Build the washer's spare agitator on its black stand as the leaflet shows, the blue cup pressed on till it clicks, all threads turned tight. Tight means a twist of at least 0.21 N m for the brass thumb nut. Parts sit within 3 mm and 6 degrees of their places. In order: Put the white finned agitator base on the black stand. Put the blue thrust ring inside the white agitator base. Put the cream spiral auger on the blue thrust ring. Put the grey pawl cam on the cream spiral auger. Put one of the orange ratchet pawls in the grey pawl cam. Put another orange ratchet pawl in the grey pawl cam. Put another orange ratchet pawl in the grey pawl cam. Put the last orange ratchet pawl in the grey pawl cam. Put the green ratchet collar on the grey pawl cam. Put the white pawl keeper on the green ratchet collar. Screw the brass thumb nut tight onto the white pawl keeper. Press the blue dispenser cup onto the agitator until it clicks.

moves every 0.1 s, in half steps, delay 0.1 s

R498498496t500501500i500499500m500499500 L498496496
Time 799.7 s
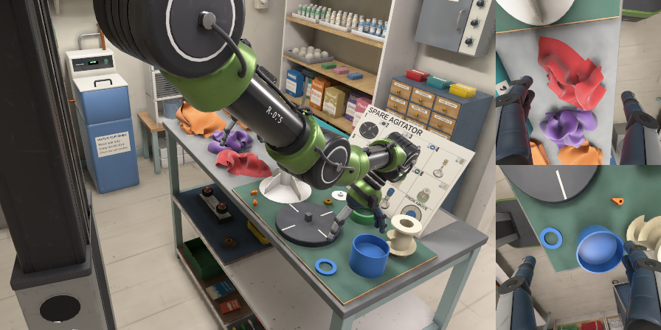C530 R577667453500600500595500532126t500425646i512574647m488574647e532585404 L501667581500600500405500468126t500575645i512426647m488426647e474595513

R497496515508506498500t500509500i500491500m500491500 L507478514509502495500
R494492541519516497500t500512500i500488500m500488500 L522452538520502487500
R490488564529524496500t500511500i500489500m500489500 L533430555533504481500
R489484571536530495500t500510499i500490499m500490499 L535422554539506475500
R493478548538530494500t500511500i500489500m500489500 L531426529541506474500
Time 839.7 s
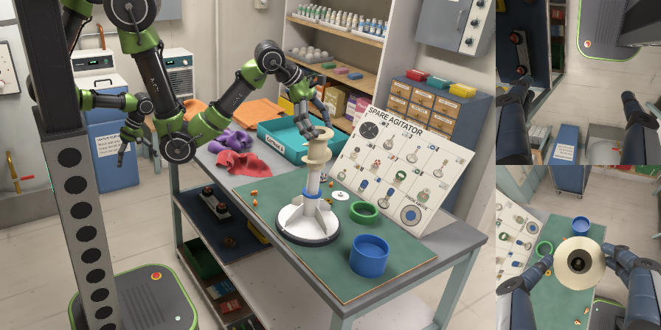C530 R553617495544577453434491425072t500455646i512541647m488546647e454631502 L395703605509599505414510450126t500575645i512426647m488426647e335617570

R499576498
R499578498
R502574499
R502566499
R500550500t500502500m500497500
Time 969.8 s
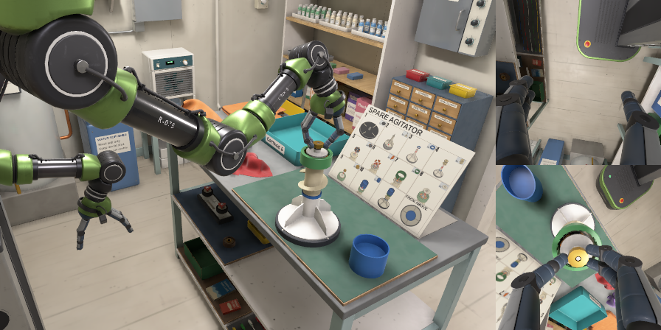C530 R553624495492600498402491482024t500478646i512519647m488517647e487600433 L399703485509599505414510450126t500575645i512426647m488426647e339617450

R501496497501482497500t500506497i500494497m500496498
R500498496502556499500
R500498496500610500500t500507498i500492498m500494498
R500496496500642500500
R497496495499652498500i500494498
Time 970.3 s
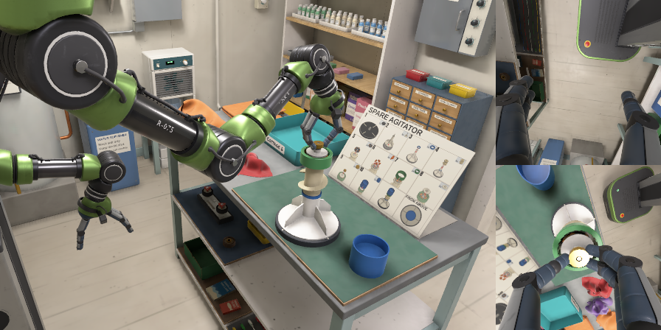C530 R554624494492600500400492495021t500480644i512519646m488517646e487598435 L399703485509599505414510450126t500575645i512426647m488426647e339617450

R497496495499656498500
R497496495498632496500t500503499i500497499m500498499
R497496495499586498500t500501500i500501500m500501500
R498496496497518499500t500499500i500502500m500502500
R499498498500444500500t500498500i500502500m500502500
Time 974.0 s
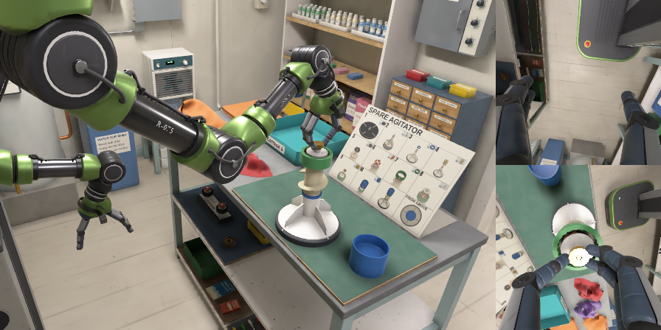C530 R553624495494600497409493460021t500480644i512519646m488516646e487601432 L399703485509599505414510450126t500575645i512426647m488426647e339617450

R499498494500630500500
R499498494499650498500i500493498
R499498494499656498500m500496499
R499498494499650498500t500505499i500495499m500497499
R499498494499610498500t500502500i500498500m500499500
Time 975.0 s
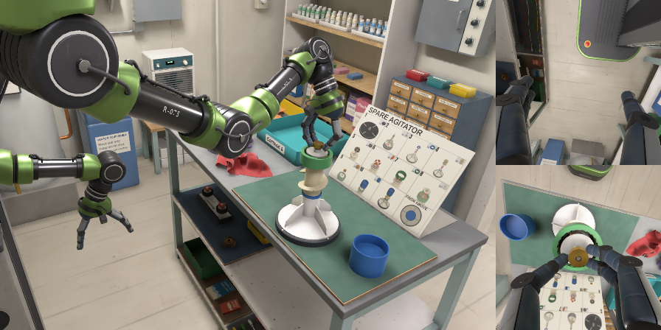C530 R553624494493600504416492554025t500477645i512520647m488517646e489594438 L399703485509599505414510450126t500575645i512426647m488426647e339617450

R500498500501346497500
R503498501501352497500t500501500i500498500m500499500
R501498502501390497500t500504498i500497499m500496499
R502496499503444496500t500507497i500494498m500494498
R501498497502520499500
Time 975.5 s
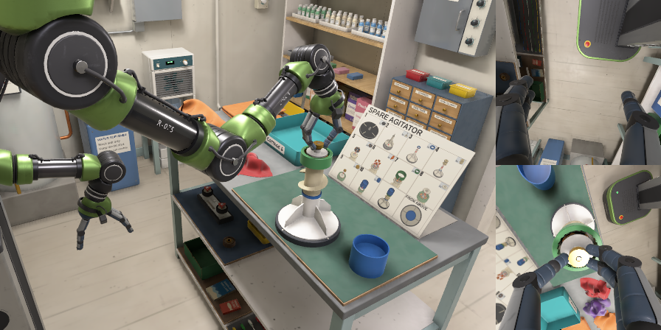C530 R553624495493600496407492463023t500479645i512519647m488517647e487601432 L399703485509599505414510450126t500575645i512426647m488426647e339617450

R500498496502586499500t500507498i500492498m500493498
R500496496500630500500t500505499i500493498m500494498
R500496496499650498500
R499496494499656498500t500506498
R499496494499648498500t500505498i500495498m500496498
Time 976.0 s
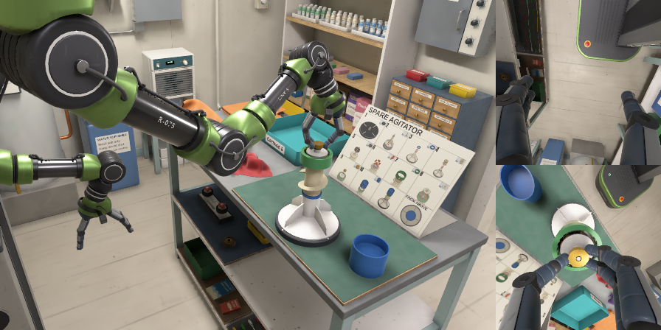C530 R553624494492600501402492516021t500479645i512518647m488516646e488597436 L399703485509599505414510450126t500575645i512426647m488426647e339617450

R499496494498610496500t500502500i500499500m500499500
R497496495498556496500t500499500i500501500m500501500
R498496496499478498500t500498500i500502500m500502500
R499498498500414500500t500497500i500503500m500503500
R500498500500370500500t500498500m500502500
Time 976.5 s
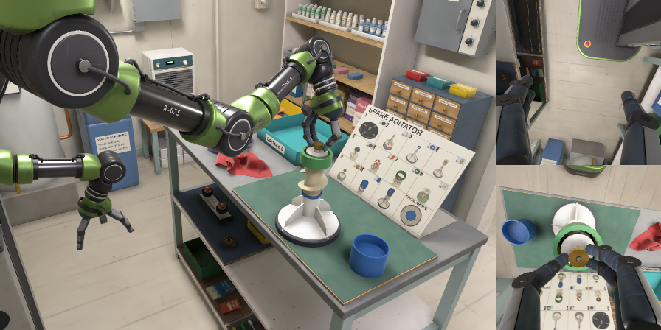C530 R554624494495600505430493571024t500478645i512519647m488517647e490591440 L399703485509599505414510450126t500575645i512426647m488426647e339617450

R500500500500352500500i500499500m500499500
R500498500500346500500t500503499i500496499m500497499
R502498499501352497500t500507498i500493498m500494498
R502498499503390496500t500509498i500493498m500493498
R502498499503444496500
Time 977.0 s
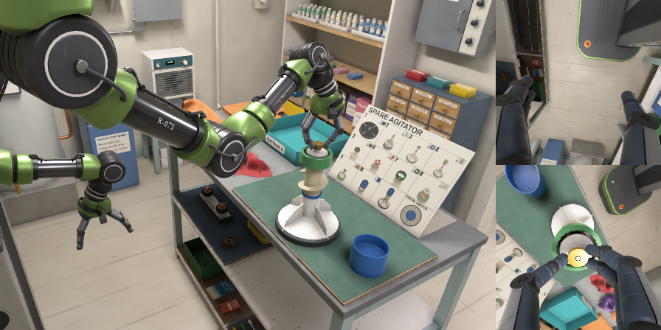C530 R553624495492600497404492474023t500478644i512518646m488517646e487601432 L399703485509599505414510450126t500575645i512426647m488426647e339617450

R501498497502522499500i500494498
R500498496502586499500t500505499m500493498
R500498496500630500500t500504499m500494498
R500498496500648500500t500503499i500496499m500496499
R499498494499654498500
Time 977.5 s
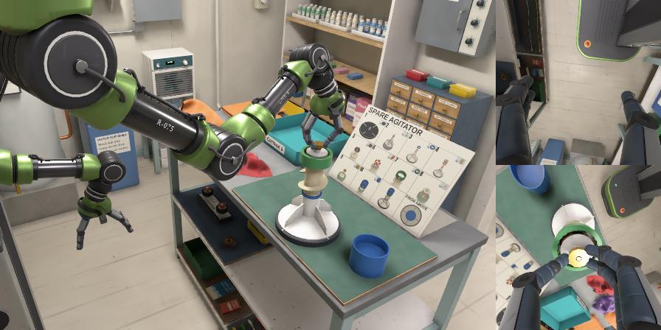C530 R553624494492600501400492506021t500479645i512517646m488516646e488598436 L399703485509599505414510450126t500575645i512426647m488426647e339617450

R499498494499648498500t500503499i500497499
R499498494498610496500t500501500i500499500m500499500
R500498496496556497500t500499500i500501500m500501500
R499498498497480499500t500498500i500503500m500502500
R500498500500414500500
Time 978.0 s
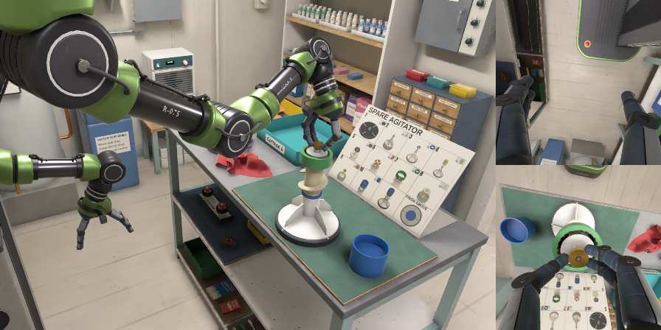C530 R554624494495600505432493573023t500478645i512518646m488518647e490590440 L399703485509599505414510450126t500575645i512426647m488426647e339617450

R500498500500372500500
R500498500500352500500t500499500i500498500m500499500
R499498498502346499500t500502500i500498500m500498500
R500498500501352497500t500505499i500496499m500495499
R502498499503390496500t500508498i500494498m500494498
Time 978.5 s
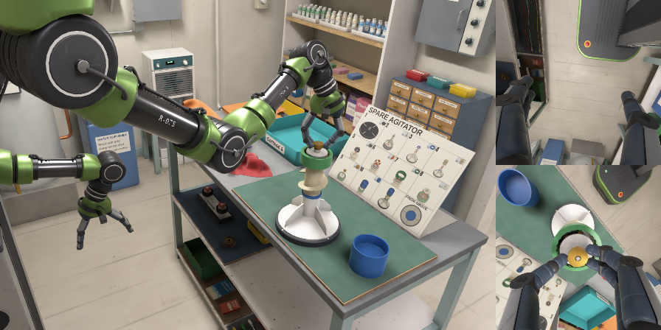C530 R553624494491600499401491493025t500477645i512519646m488518646e487600433 L399703485509599505414510450126t500575645i512426647m488426647e339617450

R502498499503444496500
R502498495502520499500t500507498i500493498m500494498
R502498495500586500500
R501498493500630500500
R501498493500650500500
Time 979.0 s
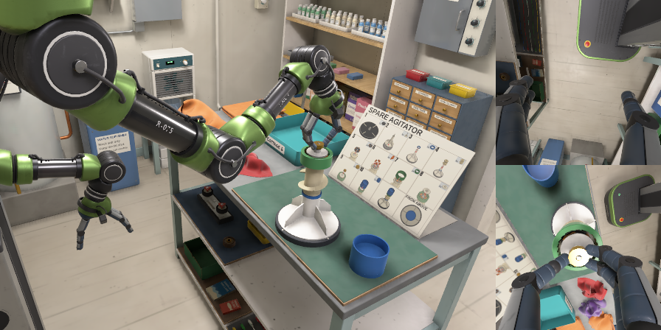C530 R553624495493600498403492476021t500479644i512518646m488516646e487601433 L399703485509599505414510450126t500575645i512426647m488426647e339617450

R499498494499656498500
R498498492499650498500
R498496492498608496500
R497496495496562497500
hold
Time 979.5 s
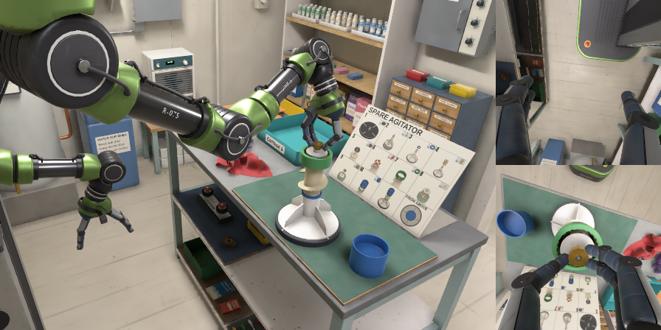C530 R554624494494600506427492568021t500479644i512518646m488516646e490591440 L399703485509599505414510450126t500575645i512426647m488426647e339617450

hold
R498498496
hold
hold
Rt500503499i500497499m500498499
R498498496503492501500t500499500i500499500m500499500
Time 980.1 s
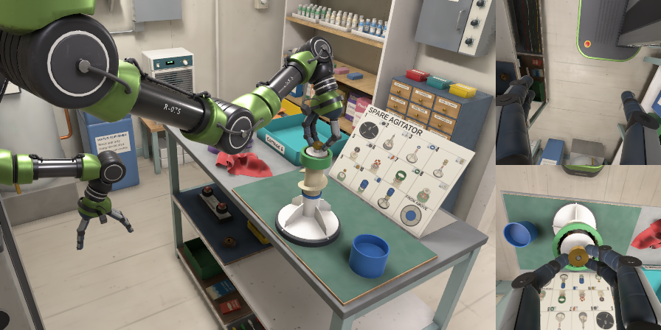C530 R554624494496600505435494576021t500479644i512518646m488516646e491589441 L399703485509599505414510450126t500575645i512426647m488426647e339617450

R499498498503452501500t500498500i500502500m500502500
R499498498503406501500
R499498498500368500500
R499498498501352497500t500502501i500497501m500500501
R500498500501346497500t500503501
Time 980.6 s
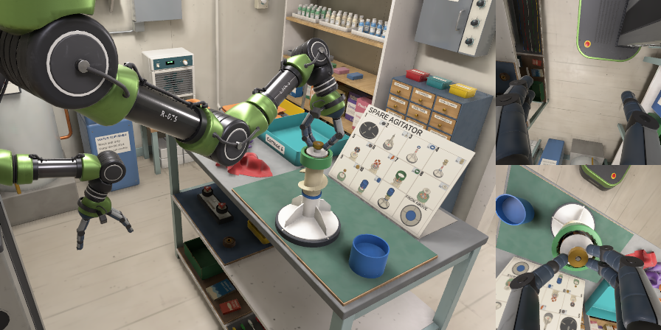C530 R553624494492600501404492525025t500477645i512520646m488518646e488596436 L399703485509599505414510450126t500575645i512426647m488426647e339617450

R501498502501352497500t500501500i500499500m500499500
R501498502501390497500t500504498i500498498m500496498
R502498499503444496500t500506497i500495497m500495497
R501498497502520499500m500495498
R502496495502586499500t500506499i500492498m500494499
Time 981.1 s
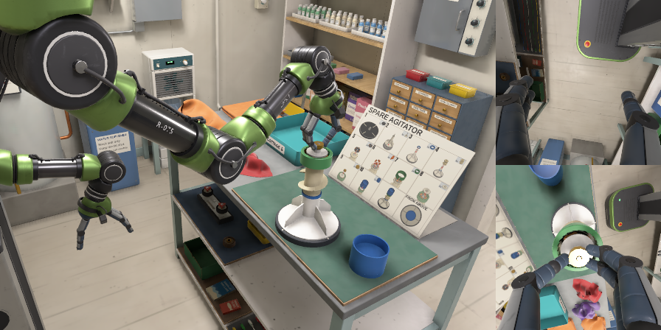C530 R553624495493600497407493463021t500480644i512519646m488516646e487601432 L399703485509599505414510450126t500575645i512426647m488426647e339617450

R500496496500630500500t500504500i500494499m500495500
R500496496499648498500m500495499
R499498494499654498500
R499498494499648498500i500496499m500496499
R499498494498610496500t500502500i500499500m500499500
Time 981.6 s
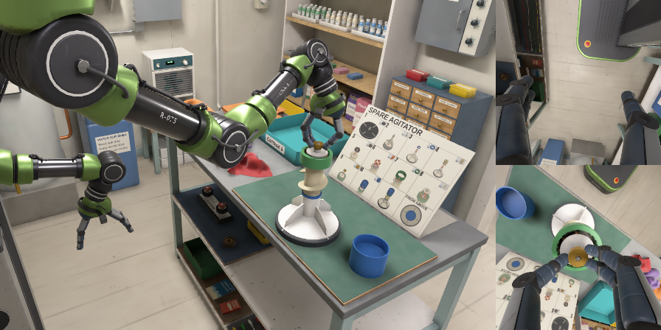C530 R553624494493600504412492546021t500479645i512518646m488515646e488595437 L399703485509599505414510450126t500575645i512426647m488426647e339617450

R500498496499556498500t500499500i500501500m500501500
R498498496499480498500t500498500i500503500m500502500
R499498498500414500500t500498500m500502500
R500498500500372500500m500502500
R500498500500352500500i500497500m500499500
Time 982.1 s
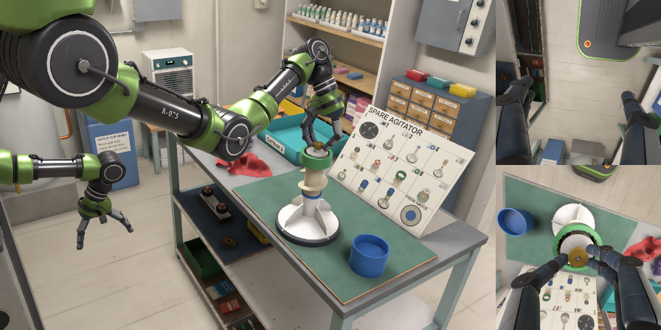C530 R553624494493600504416492553026t500477645i512520647m488518647e489592439 L399703485509599505414510450126t500575645i512426647m488426647e339617450

R500498500501346497500t500503499i500497499m500497499
R500498500501352497500t500507498i500495498m500494498
R502498499503390496500t500509497i500494498m500493498
R502498499503444496500t500508498
R501498497502520499500t500505499i500496499
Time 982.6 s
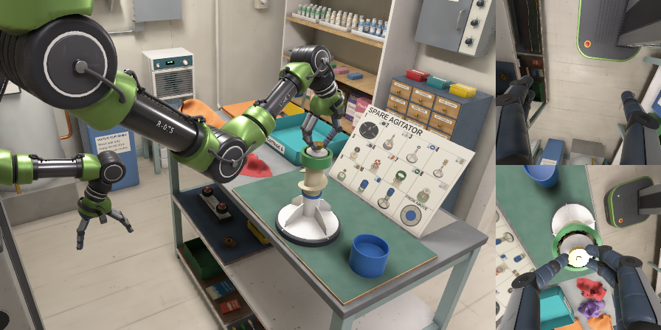C530 R553624495493600497408493461021t500479644i512518646m488517646e487602431 L399703485509599505414510450126t500575645i512426647m488426647e339617450

R500498496500586500500t500505499i500494499
R500498496500630500500m500493498
R500498496499650498500t500503499i500497499m500496498
R499498494499656498500t500504499
R499496494499648498500t500504499m500497499
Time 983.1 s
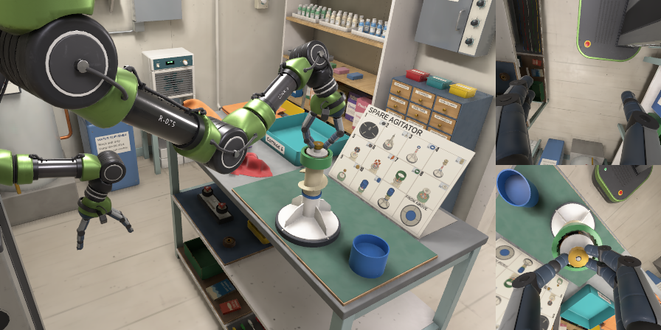C530 R553624494492600503408492537021t500479645i512517646m488516646e488595437 L399703485509599505414510450126t500575645i512426647m488426647e339617450

R499496494498610496500t500502500i500499500m500499500
R500496496498556496500t500499500i500501500m500501500
R499498498499478498500t500498500i500502500m500502500
R499498498500414500500t500498500i500502500
R500498500500370500500
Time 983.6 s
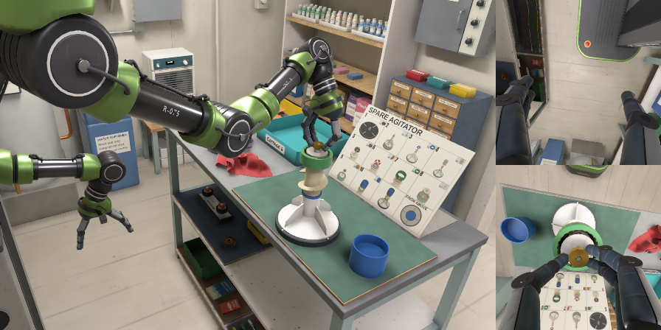C530 R554624494495600505426493567025t500477645i512519646m488518646e490591440 L399703485509599505414510450126t500575645i512426647m488426647e339617450

R500498500500352500500i500498500m500499500
R500498500499346498500t500503500i500499500m500498500
R500498500501352497500t500506498i500496499m500496499
R502498499503392496500t500508497i500495498m500494498
R502498499503444496500
